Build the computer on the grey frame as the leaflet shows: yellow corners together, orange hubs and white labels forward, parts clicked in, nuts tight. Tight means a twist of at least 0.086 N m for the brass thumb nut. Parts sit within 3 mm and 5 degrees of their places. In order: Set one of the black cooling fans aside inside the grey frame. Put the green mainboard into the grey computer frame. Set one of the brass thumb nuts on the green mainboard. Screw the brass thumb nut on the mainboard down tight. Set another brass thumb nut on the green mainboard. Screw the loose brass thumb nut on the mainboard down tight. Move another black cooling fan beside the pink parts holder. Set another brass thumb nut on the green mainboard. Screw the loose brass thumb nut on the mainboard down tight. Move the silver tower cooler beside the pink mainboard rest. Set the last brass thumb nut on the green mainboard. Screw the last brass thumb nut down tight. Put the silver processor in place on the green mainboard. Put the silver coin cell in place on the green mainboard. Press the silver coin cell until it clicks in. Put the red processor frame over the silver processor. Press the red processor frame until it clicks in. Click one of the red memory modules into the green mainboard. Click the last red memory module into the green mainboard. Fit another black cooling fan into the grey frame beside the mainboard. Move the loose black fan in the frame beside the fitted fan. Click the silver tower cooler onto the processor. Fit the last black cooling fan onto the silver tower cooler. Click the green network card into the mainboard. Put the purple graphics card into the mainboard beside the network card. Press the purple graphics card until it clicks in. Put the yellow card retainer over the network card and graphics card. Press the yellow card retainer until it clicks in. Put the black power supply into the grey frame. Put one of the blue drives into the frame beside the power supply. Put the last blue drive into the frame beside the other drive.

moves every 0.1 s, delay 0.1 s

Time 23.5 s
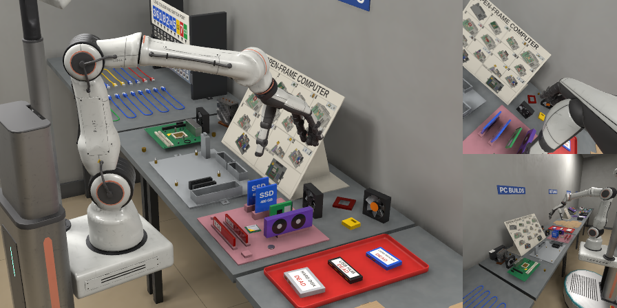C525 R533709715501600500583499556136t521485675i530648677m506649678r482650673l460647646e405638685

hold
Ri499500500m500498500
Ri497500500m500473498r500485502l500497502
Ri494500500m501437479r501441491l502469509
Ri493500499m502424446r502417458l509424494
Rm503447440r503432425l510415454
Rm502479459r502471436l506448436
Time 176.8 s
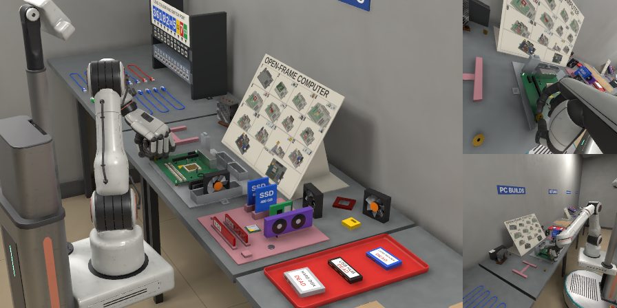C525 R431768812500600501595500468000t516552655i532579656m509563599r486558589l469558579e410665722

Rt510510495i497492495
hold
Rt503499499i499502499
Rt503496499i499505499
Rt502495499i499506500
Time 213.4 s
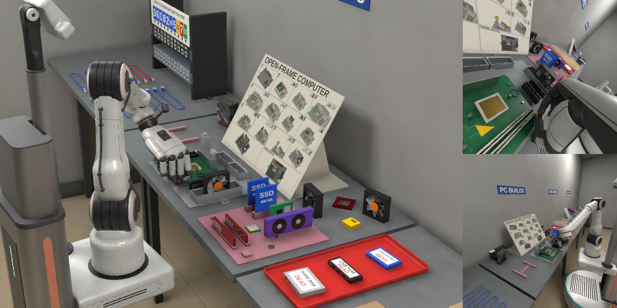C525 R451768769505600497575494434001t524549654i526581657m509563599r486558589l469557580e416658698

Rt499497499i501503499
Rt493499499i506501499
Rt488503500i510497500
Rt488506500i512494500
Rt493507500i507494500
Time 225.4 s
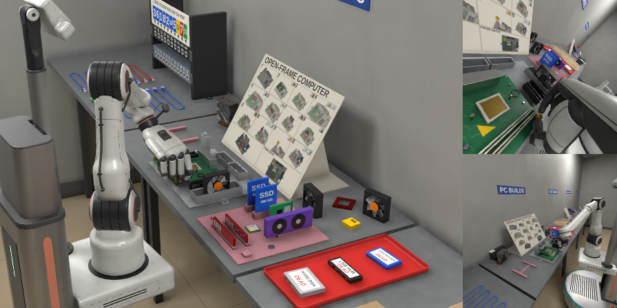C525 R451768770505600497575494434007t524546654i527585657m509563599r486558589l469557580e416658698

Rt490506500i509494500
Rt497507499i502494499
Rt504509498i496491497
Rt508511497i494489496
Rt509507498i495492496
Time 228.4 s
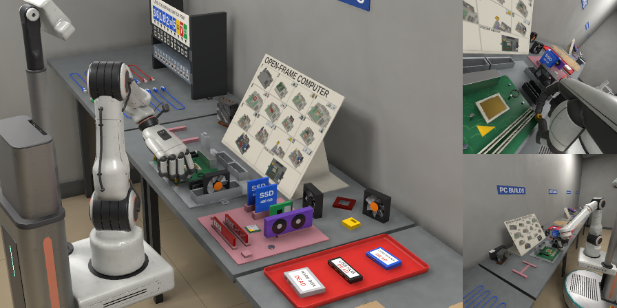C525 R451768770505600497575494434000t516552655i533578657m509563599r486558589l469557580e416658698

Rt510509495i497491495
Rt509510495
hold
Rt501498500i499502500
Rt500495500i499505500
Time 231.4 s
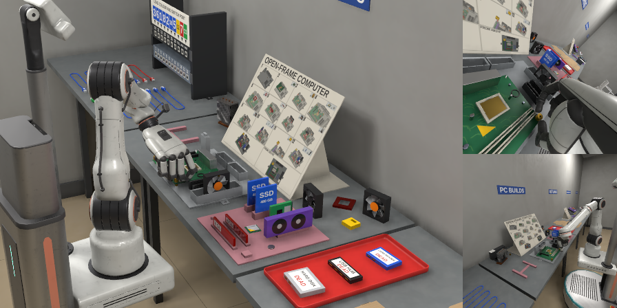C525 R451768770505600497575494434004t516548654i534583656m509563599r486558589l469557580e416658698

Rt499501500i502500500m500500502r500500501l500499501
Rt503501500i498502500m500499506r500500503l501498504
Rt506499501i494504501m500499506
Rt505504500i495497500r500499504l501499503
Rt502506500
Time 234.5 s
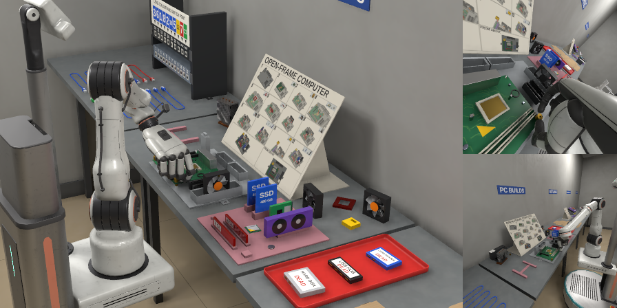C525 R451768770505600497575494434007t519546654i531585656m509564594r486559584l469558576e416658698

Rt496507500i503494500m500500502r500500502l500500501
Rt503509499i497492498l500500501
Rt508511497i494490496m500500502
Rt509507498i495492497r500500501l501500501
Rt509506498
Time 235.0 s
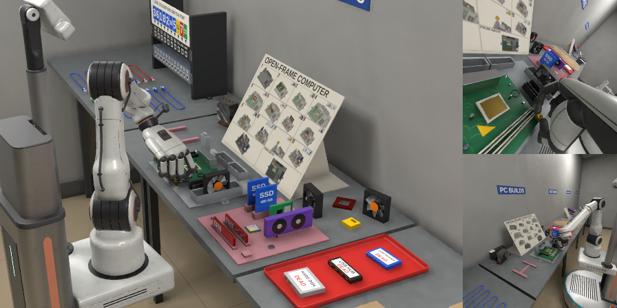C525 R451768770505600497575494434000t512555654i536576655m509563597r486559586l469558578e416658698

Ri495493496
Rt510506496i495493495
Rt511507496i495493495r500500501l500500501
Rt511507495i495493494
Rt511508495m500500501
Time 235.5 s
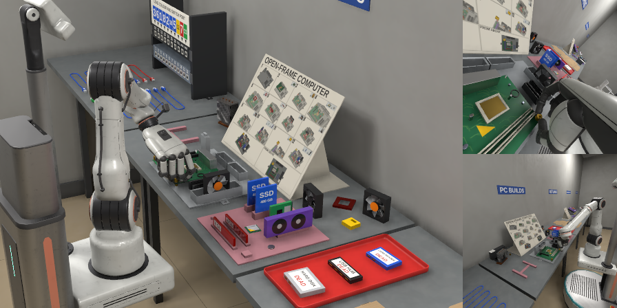C525 R451768770505600497575494434000t515552655i533578657m509563598r486559587l469558579e416658698

Rt511509495i497492495
hold
Rt504500499i498501500
Rt502497499i499503500
Rt501495500i499505500
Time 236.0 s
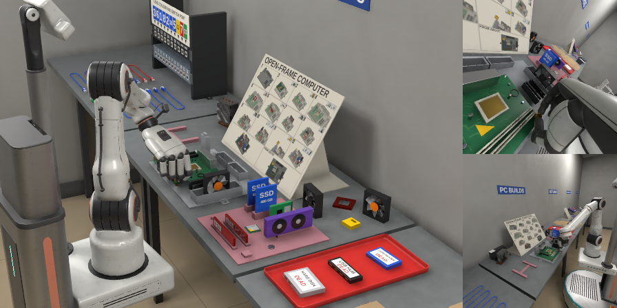C525 R451768769505600497575494434001t524550655i526581656m509563599r486559588l469558580e416658698

Rt499497500i501503500
Rt493499500i506501500
Rt488503500i511497500
Rt487506500i512494500
Rt493507499i507494499
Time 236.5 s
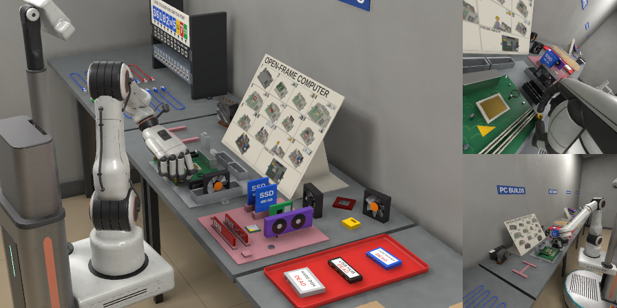C525 R451768770505600497575494434006t518546654i532584657m509563599r486559588l469558580e416658698

Rt500508499i499493498
Rt506510498i494490496
Rt508510498i493490496
Rt509506498i496493497
Ri496493496
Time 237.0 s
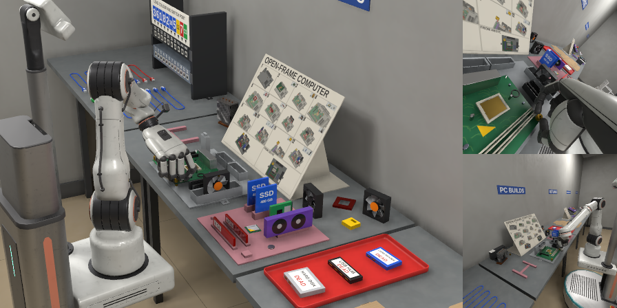C525 R451768770505600497575494434000t512555654i536576656m509563599r486559588l469558580e416658698

Rt510506496i496493495
Rt510507496i495493495
Rt510508496i495493495
Rt510509495i495492494
Rt510509495i496492495
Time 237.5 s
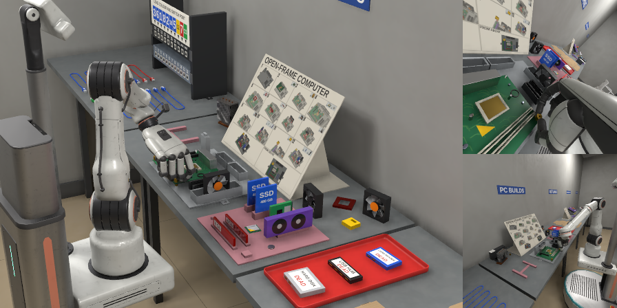C525 R451768770505600497575494434000t517552655i532579657m509563599r486559588l469558580e416658698

Rt509510495
hold
Rt503498500i499502500
Rt502495500i499505500
Rt501495500
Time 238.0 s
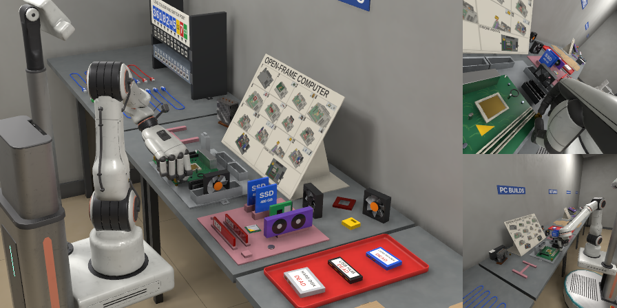C525 R451768769505600497575494434001t524549655i526581657m509563599r486559588l469558580e416658698

Rt496498499i504503499
Rt489502500i509499500
Rt486506500i512495500
Rt490507500i509493500
Rt498507499i503493499
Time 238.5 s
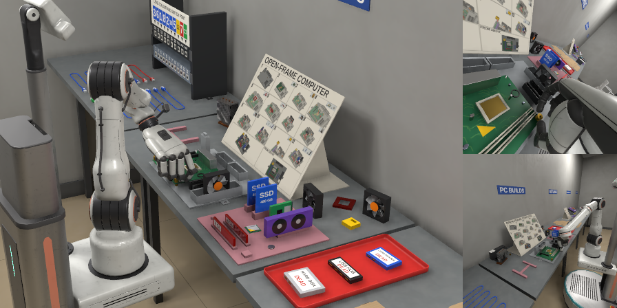C525 R451768770505600497575494434004t514548654i535583656m509563599r486559588l469558580e416658698

Rt505509498i496491497
Rt508511497i493490496
Rt509507498
Ri496493496
Rt509506497i496493496
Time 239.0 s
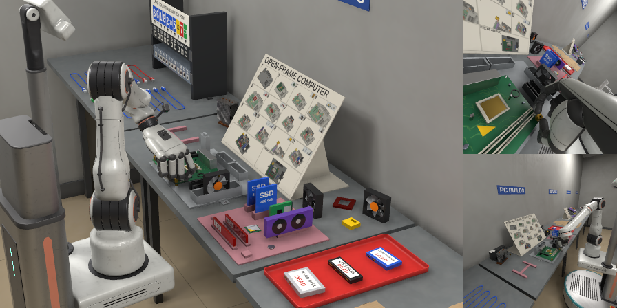C525 R451768770505600497575494434000t512555654i535576656m509563599r486559588l469558580e416658698

Rt510506496i495493495
Rt511507496i495493495
Rt512508496i496493495
Rt512509495i497492495
Rt510510495i498491495
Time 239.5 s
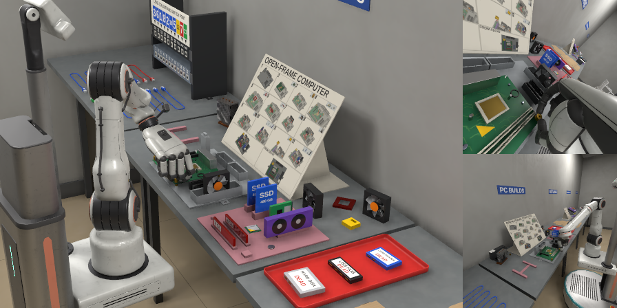C525 R451768769505600497575494434000t518551655i530580657m509563599r486559588l469558580e416658698

Rt508510495i499491495
Rt503499499i499501499
Rt502496499i499504499
Rt501495500i499505500
Rt498497500i502503500
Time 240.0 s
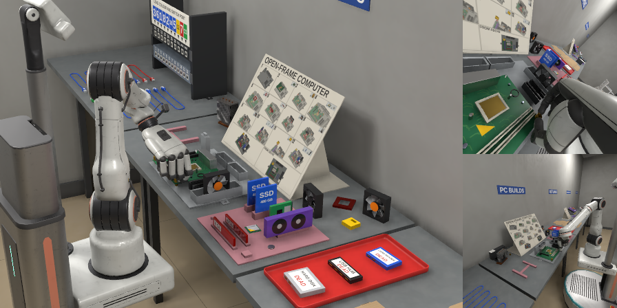C525 R451768770505600497575494434003t525548654i526582656m509563599r486559588l469558580e416658698

Rt491500500i507500500
Rt487504500i511496500
Rt488507500i511494500
Rt494507500i505494500
Rt502508499i499492498
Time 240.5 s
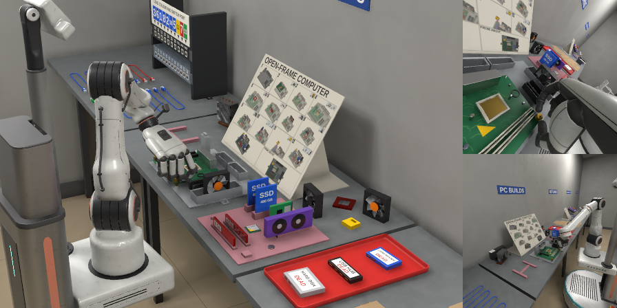C525 R451768770505600497575494434001t512549654i537581656m509563599r486559588l469558580e416658698

Rt507510497i494490496
Rt508510497i494490496
Rt508506498i495493497
Rt509506497i495493496
Rt510506496i495494495
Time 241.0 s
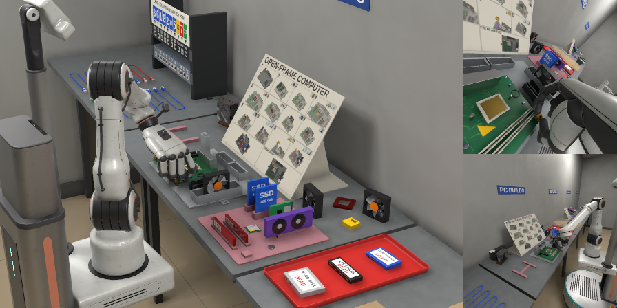C525 R451768770505600497575494434000t512555655i536576656m509563599r486559588l469558580e416658698

Rt511507496i495493495
Rt511508495i495493494
Rt511509495
Rt510509495i497492495
Rt509510495
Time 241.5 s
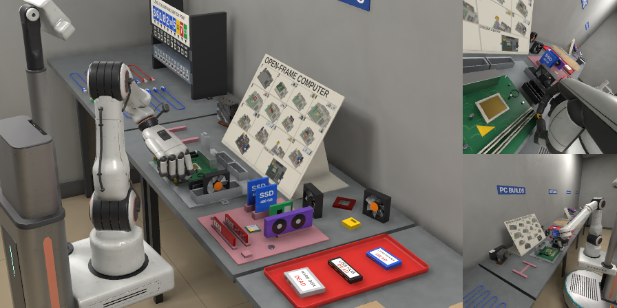C525 R451768770505600497575494434000t519551655i529580656m509563599r486559588l469558580e416658698

hold
Rt502498500i499503500
Rt501495500i499505500
Rt499496500i500505500
Rt494498500i505502500
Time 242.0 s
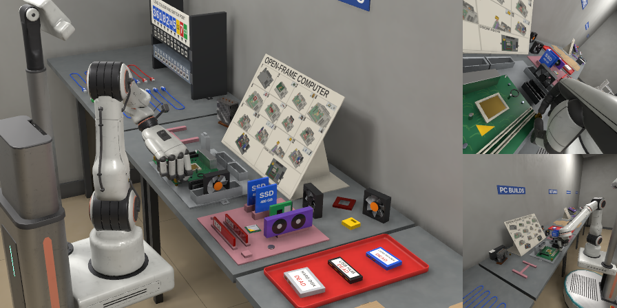C525 R451768770505600497575494434004t524548655i525583656m509563599r486559588l469558580e416658698

Rt489502500i510498500
Rt487506500i512494500
Rt491507499i508493499
Rt499508498i501493498
Rt506509498i495491497
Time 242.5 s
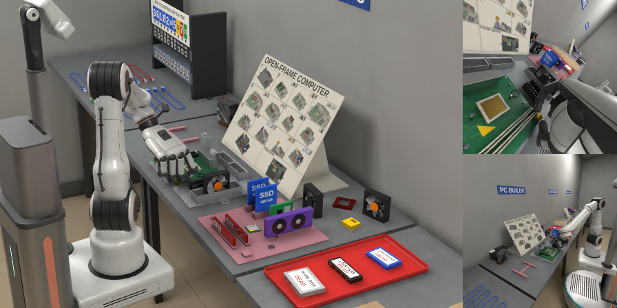C525 R451768770505600497575494434000t510551654i539580656m509563599r486559588l469558580e416658698

Rt509510497i494490496
Rt508506499i495493497
Rt509506498
Rt509506497i495493495
Rt510507496i495493495
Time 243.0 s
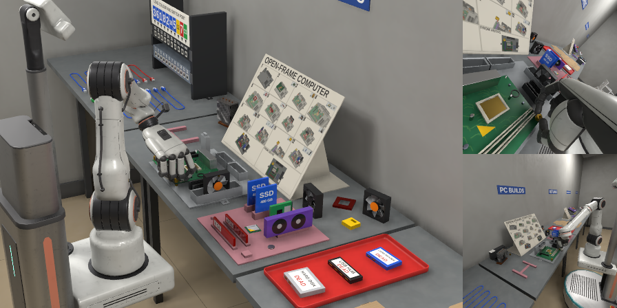C525 R451767770505600497575494434000t513554655i535577657m509563599r486559588l469558580e416658698

Rt510507495
Rt510508495i495492494
Rt510509495
Rt509510495
Rt508510496i500492496
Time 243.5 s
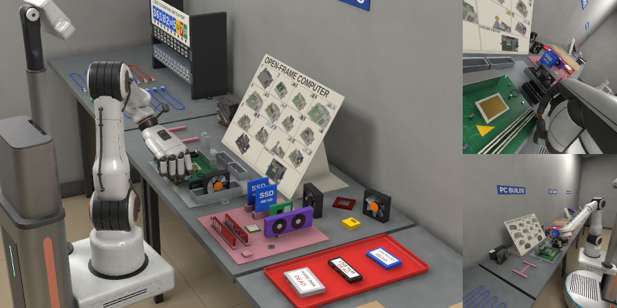C525 R451768770505600497575494434000t520550654i527580656m509563599r486559588l469558580e416658698

Rt504499500i499502500
Rt503496500i499505500
Rt501495500i499505500
Rt497497500i503503500
Rt490501500i508499500
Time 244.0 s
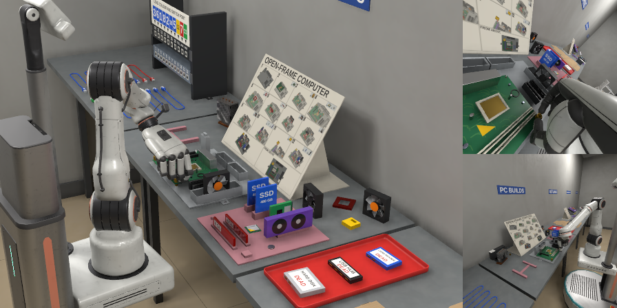C525 R451768770505600497575494434006t525546654i526584656m509563599r486559588l469558580e416658698

Rt487505500i512495500
Rt488507500i510494500
Rt496507499i504494499
Rt503509498i497492497
Rt508510497i493489496
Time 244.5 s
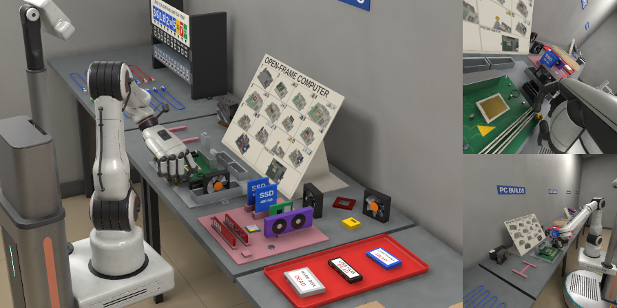C525 R451768770505600497575494434000t510552654i539579656m509563599r486559588l469558580e416658698

Rt509507498
Ri496493497
Rt510506497
Ri495493495
Rt511506496
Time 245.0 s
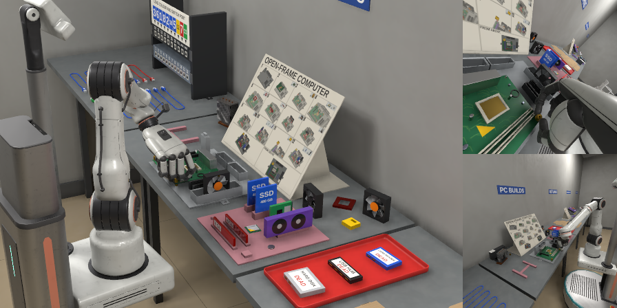C525 R451768770505600497575494434000t513554654i535576657m509563599r486559588l469558580e416658698

Rt512507496i495493495
Rt512508495i496493495
Rt512509495
Ri498492495
Rt504499500i498501500
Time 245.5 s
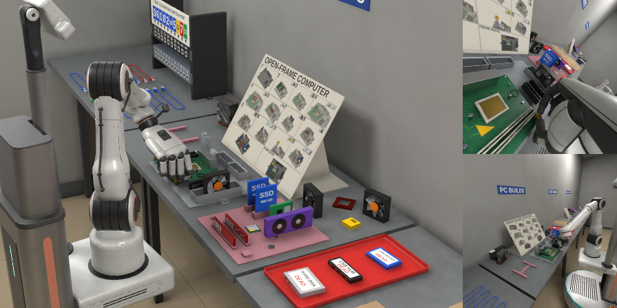C525 R451768769505600497575494434000t522550655i528580657m509563599r486559588l469558580e416658698

Rt502497500i498504500
Rt501495500i499505500
Rt498497499i501504499
Rt493499500i506501500
Rt488503500i511497500
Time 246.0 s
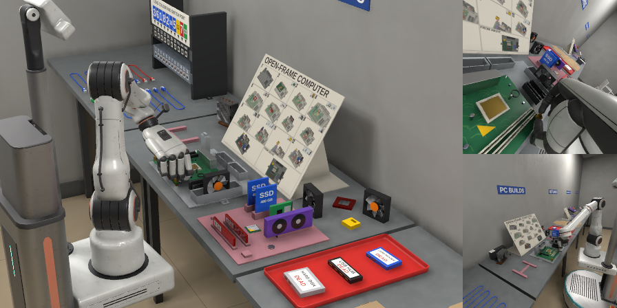C525 R451768770505600497575494434007t524546654i526585656m509563599r486559588l469558580e416658698

Rt488506500i512494500
Rt493507500i507493500
Rt500508499i499492498
Rt506510497i494490496
Rt508510497i493490496
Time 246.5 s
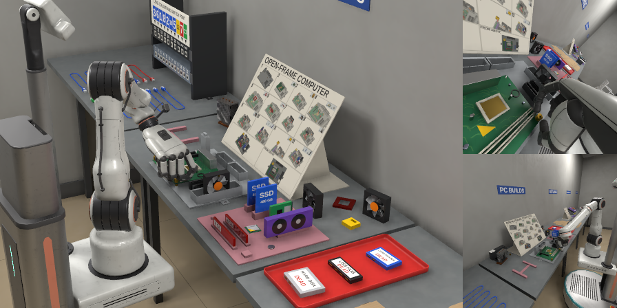C525 R451768770505600497575494434000t511553654i538577656m509563599r486559588l469558580e416658698

Rt509506498i496493497
Ri496493496
Rt510506496i496493495
Rt510507496i495493495
Rt511507496i495493495
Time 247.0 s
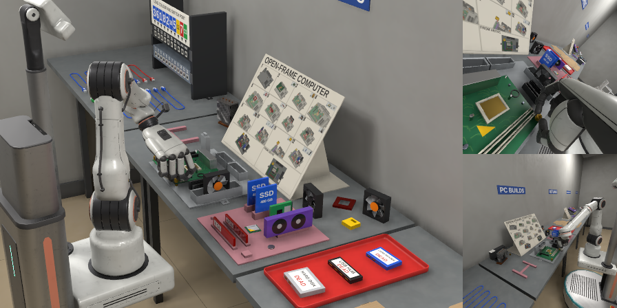C525 R451767770505600497575494434000t514553655i535577657m509563599r486559588l469558580e416658698

Rt511508495i495493494
Rt510509495i496492495
Rt509510495
hold
Rt503498499i499502500
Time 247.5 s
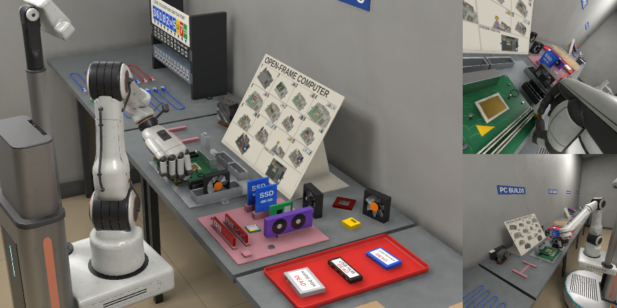C525 R451768769505600497575494434000t522550655i527580656m509563599r486559588l469558580e416658698

Rt502496500i499505500
Rt500496500i499505500
Rt496498500i504503500
Rt489501500i509499500
Rt487505500i512495500
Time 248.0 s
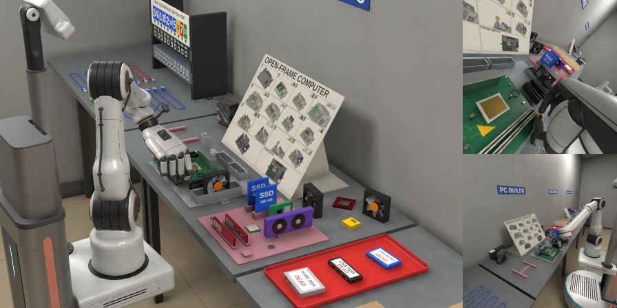C525 R451768770505600497575494434007t523546654i526585657m509563599r486559588l469558580e416658698

Rt490507499i509493499
Rt498508499i503493499
Rt504509498i496491497
Rt508510497i493490496
Rt509507498
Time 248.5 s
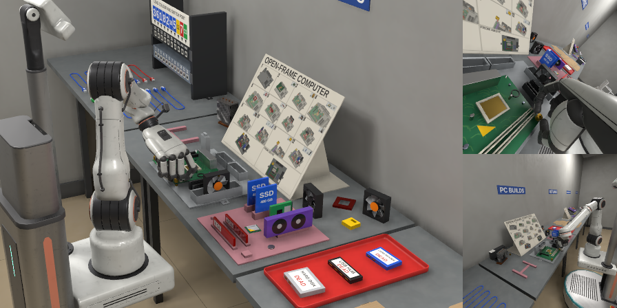C525 R451768770505600497575494434000t512555654i537576655m509563599r486559588l469558580e416658698

Rt509506498i496493496
Rt509506497i496493495
Rt510506496i495493495
Rt511507496i495493495
Ri495492495
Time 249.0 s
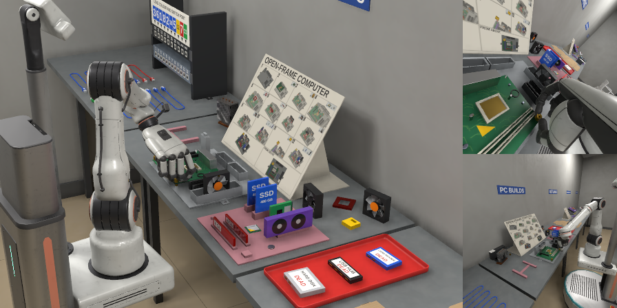C525 R451768770505600497575494434000t515553655i533578657m509563599r486559588l469558580e416658698

Rt510509495
Rt509510495i497492495
Rt508510495
Rt504499500i499501500
Rt502496500i499504500
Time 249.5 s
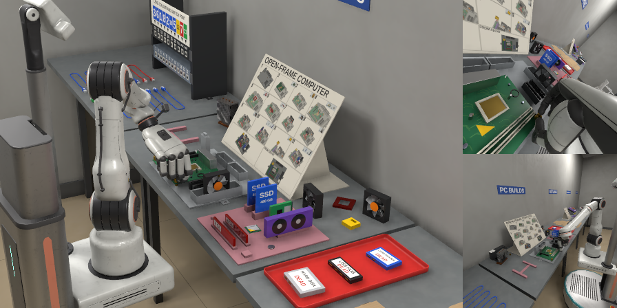C525 R451768769505600497575494434000t523550654i526580657m509563599r486559588l469558580e416658698

Rt501495500i499505500
Rt498497499i502503499
Rt492500499i507500499
Rt487504500i511496500
Rt488507500i511494500
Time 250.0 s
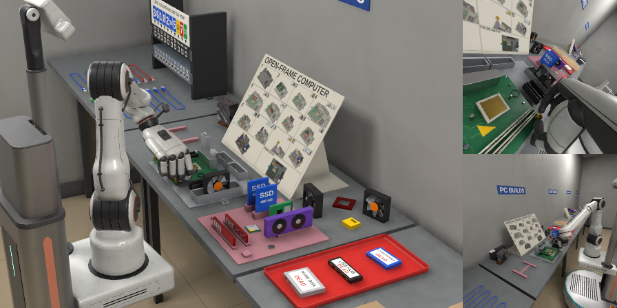C525 R451768770505600497575494434007t521545654i529585656m509563599r486559588l469558580e416658698

Rt494507500i506494500
Rt502509499i499492498
Rt507510498i494490496
Rt508510497i493490496
Rt509506498i495493497
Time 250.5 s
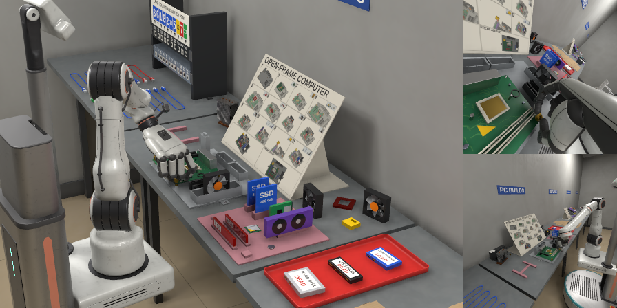C525 R451768770505600497575494434000t512555654i537575655m509563599r486559588l469558580e416658698

Rt510506497i496493496
Rt511506496i496493495
Rt511506496i495493495
Rt512507496i495493495
Rt512508495i495493495
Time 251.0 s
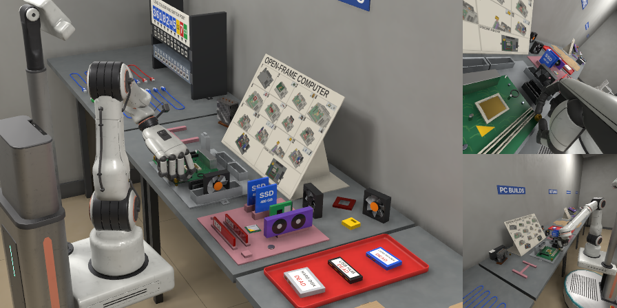C525 R451768769505600497575494434000t514553655i533578657m509563599r486559588l469558580e416658698

Rt511509495
Rt509510494
hold
Rt502497500i498503500
Rt501495500i498506500
